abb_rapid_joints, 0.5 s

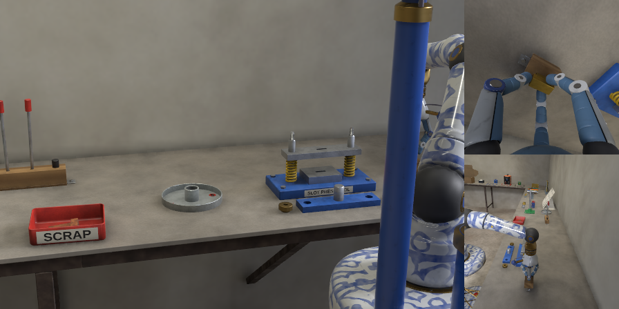R joints 48 47 45 69 -32 76 -94, 574 -230 69, 0 0 -100, 2 100 0, 25, tips 0 -27 147, 15 8 148, -16 8 148. Torso joints 399. Base. Camera -1044 708 657, 92 -25 -32, -26 -97 0
MoveAbsJ [47.9,47.3,44.6,68.7,-32.1,76.1,-94.2], vmax, fine, tool0;
g_MoveTo 25.5;
Set_thumb [0.0,-27.0,147.1];
Set_index [15.5,8.4,147.7];
Set_middle [-15.7,8.2,147.6];
Set_torso [399.3];
Set_base [0.0,0.0,0.0];

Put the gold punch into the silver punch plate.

MoveAbsJ [47.9,47.2,44.6,68.8,-32.1,76.1,-94.2], vmax, fine, tool0;
g_MoveTo 4.9;
Set_thumb [0.0,-9.8,140.0];
Set_index [-4.2,-2.3,134.8];
Set_middle [4.0,-2.2,134.6];
Set_base [-0.2,0.0,0.0];
